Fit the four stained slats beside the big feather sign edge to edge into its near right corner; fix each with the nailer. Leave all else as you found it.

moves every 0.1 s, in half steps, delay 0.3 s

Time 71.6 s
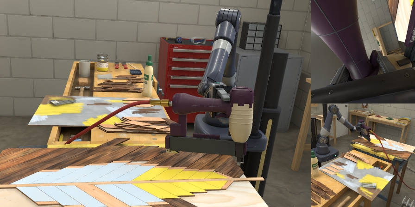C520 R560589486507502400511599503065e578528603

R500520502
R501518504503498505500
R500526502505498505500
R500526502
R499520502505500505500
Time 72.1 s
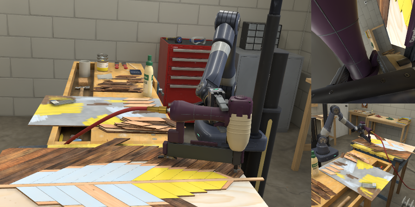C520 R559595483508510401511599511065e576530599

hold
hold
R499522504505500503510
R499522504505500503506
hold
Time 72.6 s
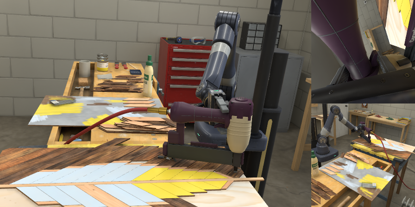C520 R559596482509510401510599511065e576530598

hold
R499516504504500501490
R499516504504500501490
R499520504504500501490
R499520504504500501490
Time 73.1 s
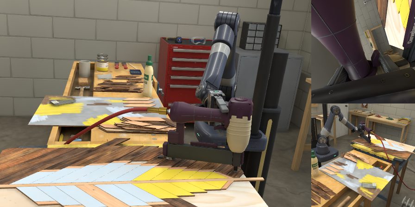C520 R559597482509510401509599511073e576531598

R497518505504500501490
R497502505502502500490
R497484505498502500490
R501468504
R503456503
R503458503
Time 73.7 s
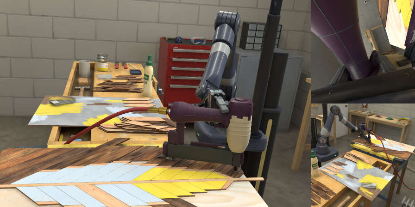C520 R559596482508510401510599511065e576530598

R503476503
hold
hold
hold
hold
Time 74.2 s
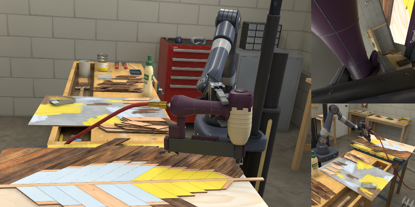C520 R559589483508509401513599510065e577528602

hold
hold
hold
R488472517500496508500
R470456536498496511500
R445460561493494514500
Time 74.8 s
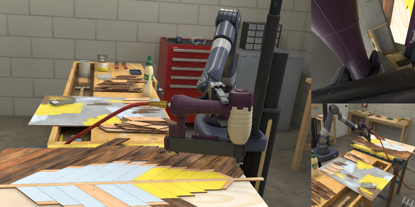C520 R559589483508509401513599510065e577528602

R427478580489490515500
R415490589489488515500
R415492591489488513500
R415496593492488510500
R417498592496488507500
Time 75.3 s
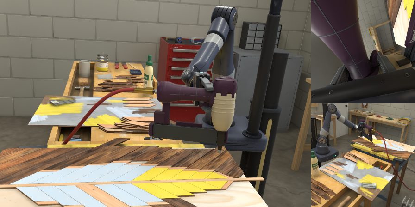C520 R545583497513504401506600505065e574526610

R417500590496488507500
R415504591497488505500
R415504591499488504500
R415502593497490505500
R417502592497490505500
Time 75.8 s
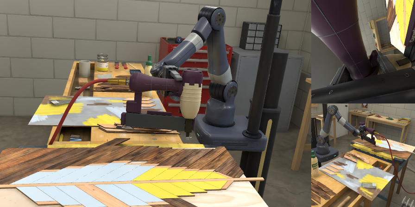C520 R524583519524500403502600501065e562528616

R415502593498490507500
R417502592499490506500
R420504596502492508500
R422506601504498509500
R426506602507502511500
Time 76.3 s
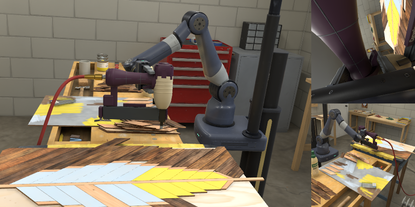C520 R501585544535500406503600501065e546534622

R429508604511506510500
R429510606513508511500
R431510605513508511500
R429512608513506513500
R432524601518502516500
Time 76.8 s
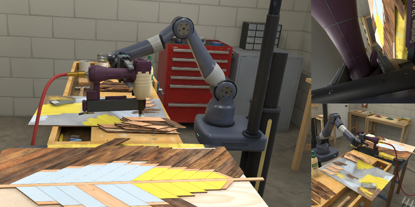C520 R479589574536511407499599512065e533541632

R432538595527498518500
R440550574532494521500
R450558555537488524500
R460562537539486524500
R464566529541484525500
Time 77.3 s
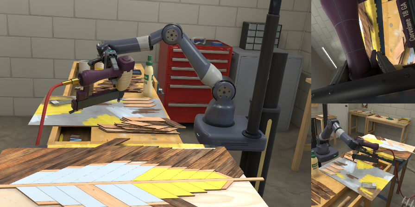C520 R460598601533537413489593535065e524550644

R466568521539484525500
R467570516540486527500
R471574507540488527500
R477580499541492523500
R478578495540494519500
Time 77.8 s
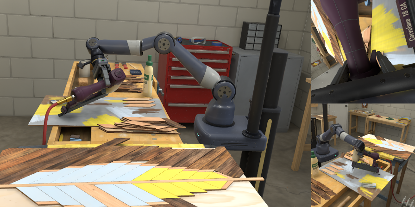C520 R450617610533573441465568564065e515561642

R481572496537496516500
R483564498534498514500
R487556497530498513500
R489544498523500511500
R491536498518500508500
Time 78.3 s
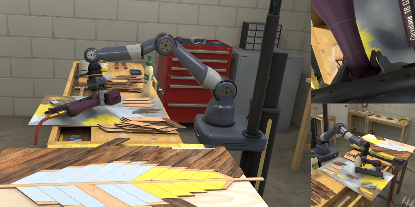C520 R443637610519594471449534579064e515561632

R496516501511500503500
R499502502
hold
hold
R500498502502502501527
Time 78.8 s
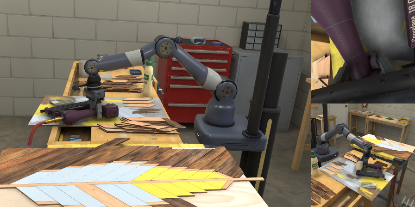C520 R440649609510599491446513583064e514563626

hold
hold
hold
hold
hold
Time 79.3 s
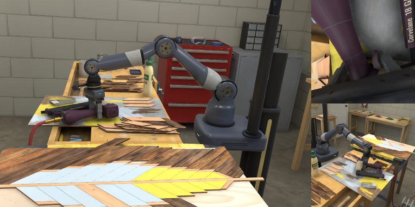C520 R440649609509599492446512583081e514563626

R502492501
R499470504
R497444505
R498426507
R506416509
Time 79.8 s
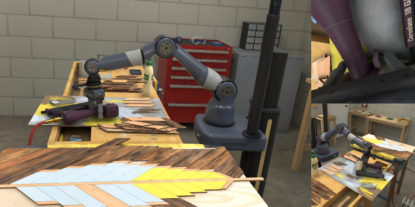C520 R440649609509599492446511584091e515563626

R527410510
R549410509
R566410509
R570418508
R561434506
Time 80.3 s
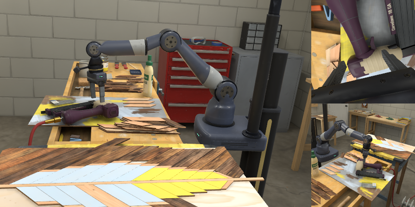C520 R443627611509599492446511584091e519556627

R542456504
R521478503
hold
hold
hold
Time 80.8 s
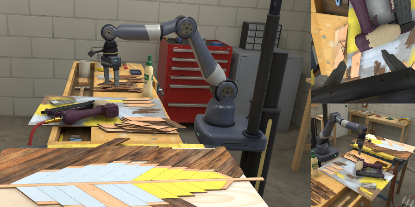C520 R457610612509599492446511584091e535540629

hold
hold
hold
hold
hold
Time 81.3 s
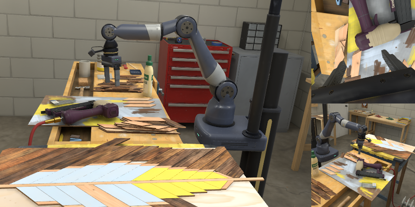C520 R457609612509599492446511584091e536539629

hold
hold
hold
hold
hold
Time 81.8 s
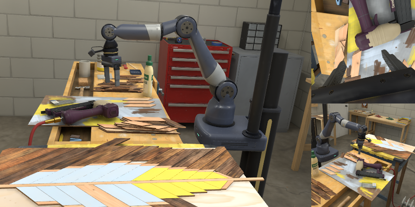C520 R457609612509599492446511584091e535540629

done
